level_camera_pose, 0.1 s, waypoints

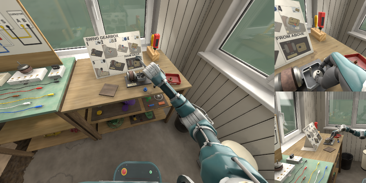R 46 457 548, -40 85 33, 59 -3 80, 8, tips 15 30 124, 15 62 125, 7 45 63, -10 43 56, -22 42 51. Base. Camera 1271, 0 76 65, 100 0 0
R512614387460585533559497580008t500500500i500500500m500500500r500500500l500500500 B500500500

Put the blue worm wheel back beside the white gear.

R512614387460586533559497580009i500502500m500498505r501498505l500498505
